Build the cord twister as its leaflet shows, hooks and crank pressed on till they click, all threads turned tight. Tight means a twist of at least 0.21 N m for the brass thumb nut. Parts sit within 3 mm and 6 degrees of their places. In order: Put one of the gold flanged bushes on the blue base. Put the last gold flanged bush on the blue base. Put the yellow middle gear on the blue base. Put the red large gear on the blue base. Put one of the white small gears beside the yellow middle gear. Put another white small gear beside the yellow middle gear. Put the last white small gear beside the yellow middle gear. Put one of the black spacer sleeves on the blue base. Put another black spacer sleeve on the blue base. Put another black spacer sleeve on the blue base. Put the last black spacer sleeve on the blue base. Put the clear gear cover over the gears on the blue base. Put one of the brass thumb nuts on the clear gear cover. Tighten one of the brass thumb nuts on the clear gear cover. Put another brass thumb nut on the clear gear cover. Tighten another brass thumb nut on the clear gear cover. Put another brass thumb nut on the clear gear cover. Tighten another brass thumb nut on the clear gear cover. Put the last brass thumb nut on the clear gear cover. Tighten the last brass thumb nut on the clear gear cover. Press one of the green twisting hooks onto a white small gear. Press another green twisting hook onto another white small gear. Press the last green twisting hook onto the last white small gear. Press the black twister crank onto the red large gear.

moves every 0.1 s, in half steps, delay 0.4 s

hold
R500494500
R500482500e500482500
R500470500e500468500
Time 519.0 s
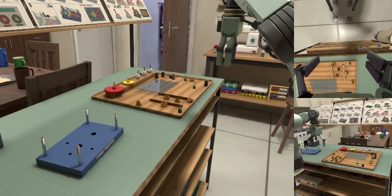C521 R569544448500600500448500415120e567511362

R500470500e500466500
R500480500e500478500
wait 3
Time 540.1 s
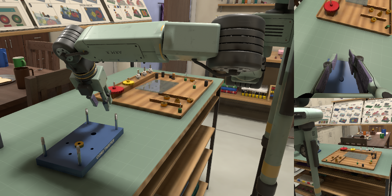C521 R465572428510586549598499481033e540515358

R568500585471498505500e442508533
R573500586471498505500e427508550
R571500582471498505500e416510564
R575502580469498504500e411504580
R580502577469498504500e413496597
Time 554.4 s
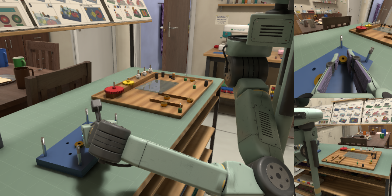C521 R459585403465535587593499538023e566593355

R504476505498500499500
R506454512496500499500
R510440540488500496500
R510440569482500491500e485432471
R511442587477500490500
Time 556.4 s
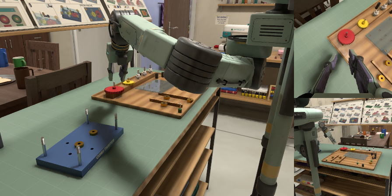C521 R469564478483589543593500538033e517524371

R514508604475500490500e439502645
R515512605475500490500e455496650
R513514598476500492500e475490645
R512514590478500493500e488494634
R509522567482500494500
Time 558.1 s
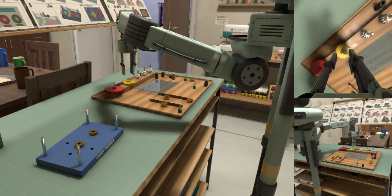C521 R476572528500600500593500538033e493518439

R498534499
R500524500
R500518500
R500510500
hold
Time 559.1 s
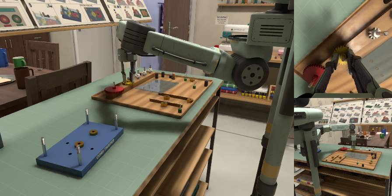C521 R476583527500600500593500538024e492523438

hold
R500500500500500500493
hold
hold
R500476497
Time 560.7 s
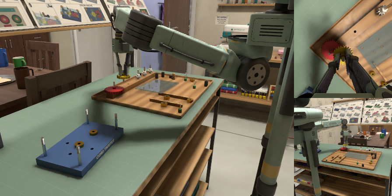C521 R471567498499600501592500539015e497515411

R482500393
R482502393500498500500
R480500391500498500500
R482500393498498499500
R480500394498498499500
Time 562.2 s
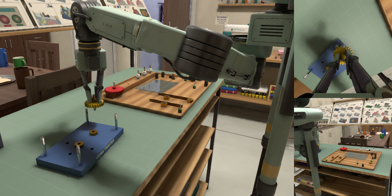C521 R456567414500600500590500544015e529523361

R491526453
R495524476
R499518489
R501510498
hold
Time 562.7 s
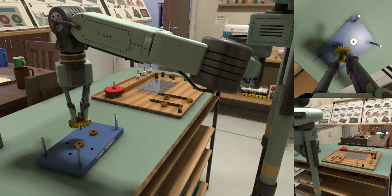C521 R452571392499600500589500545015e534527357

hold
R499498502
hold
hold
hold
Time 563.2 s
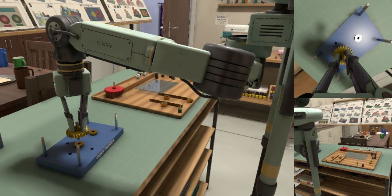C521 R452574389499600500589501545015e535528356

R500502500
R500508500500498497500
R498512499
R498512499
R501510498
R501510498
R500512500
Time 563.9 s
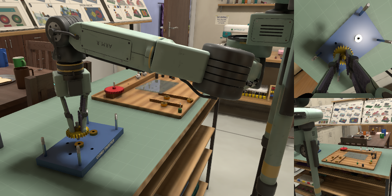C521 R452575390500600500589500546015e534529356

R499512502
R500512500
R500510500
R500510500
R500510500
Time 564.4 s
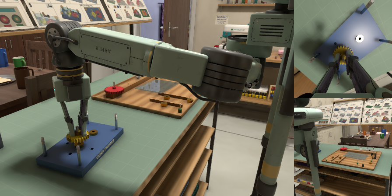C521 R451579389501600500589500546015e534530356

R500512500
R500510500
R502506501
hold
hold
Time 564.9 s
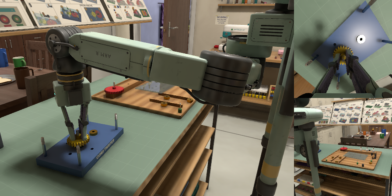C521 R451581389500600500589500546015e534532356

hold
R500502500500500500510
R500500500500500500509
hold
hold
R500488500
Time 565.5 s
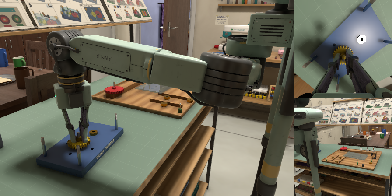C521 R452583390500600500589500546015e534532355

R500464503
R501444518500500500510
R504438541500502500500
R506444565
R507450583500502500500
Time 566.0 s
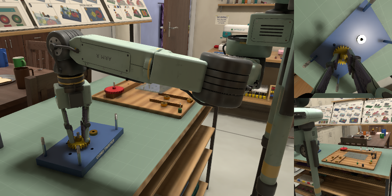C521 R452581390500600500589500546024e534531356

R508458595500502500500
R509466600
R510476606500502500500
R508488607501504498500
R508496607
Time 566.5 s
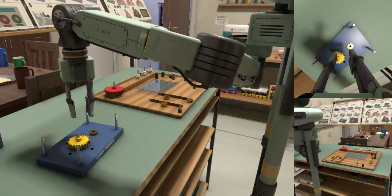C521 R453566405500600500589500545034e529522362

R510500609500502500500
R510500609502502501500
R510500606502502501500
R510500606500504500500
R510500609
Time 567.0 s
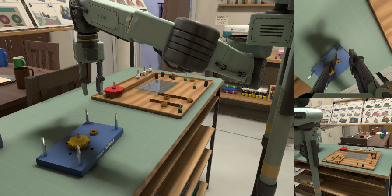C521 R455562433501600499590500543034e517518373

R510500611503502500500
R508502607503502500500
R510504609502502501500
R510508606502502501500
R509510603502502501500
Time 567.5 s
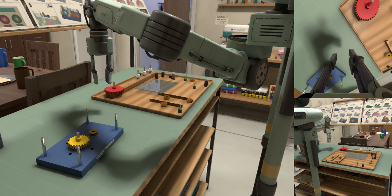C521 R458562465500600499591500540034e506515390

R508514595500502500500
R507520579
R506528555502502501500
R504528531
R500524513
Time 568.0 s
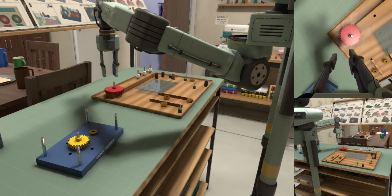C521 R461563491501600500592500539034e497515411

R499514504
R500506500
hold
hold
R500500500
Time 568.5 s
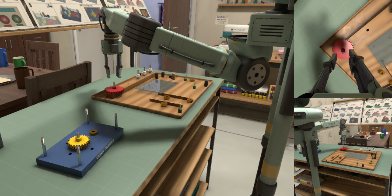C521 R461570501500600500593500538034e495518418

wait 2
R500518500500500500492
R500536500
R500542500
R500538500
R500532500
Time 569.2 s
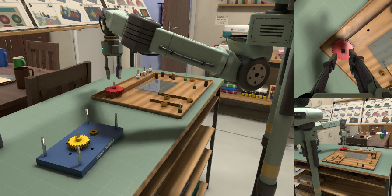C521 R462573501500600500593500538031e495518417

R501526498
R500518500
R500512500
R500506500
hold
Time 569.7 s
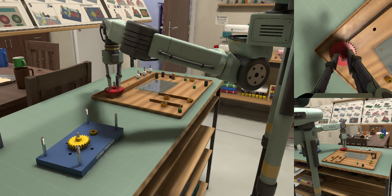C521 R462581501500600500593500538026e493522416

R500502500500500500482
hold
R500502500
hold
hold
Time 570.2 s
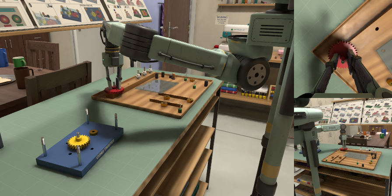C521 R462583501500600500593500538025e493523416

R500500500
hold
hold
R500474497
R499450489
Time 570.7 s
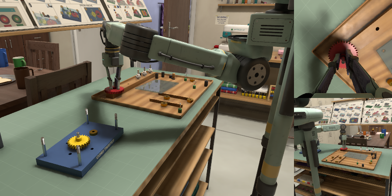C521 R462583501500600500593500538015e493523416

R498440463
R497444432
R497454412
R497462399
R496476394
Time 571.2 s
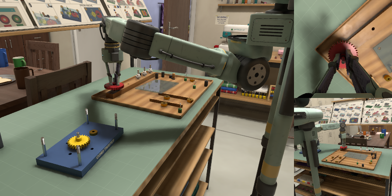C521 R461573496500600500593500538015e495519414

R494486390
R496494391e538512421
R497500389
R495500388
R495500388
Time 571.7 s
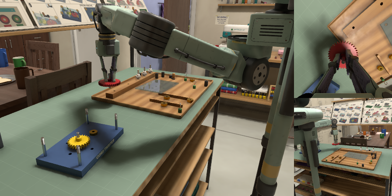C521 R460566468500600501593500538015e504516392

R496500391
R494502390
R494504392
R494506392
R495510395
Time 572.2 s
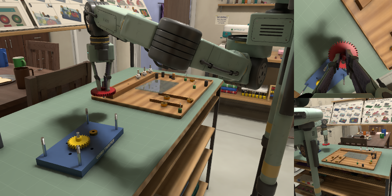C521 R459566441500600501593500538015e517520373

R496516404
R498524428
R498530450
R500526474
R500518490
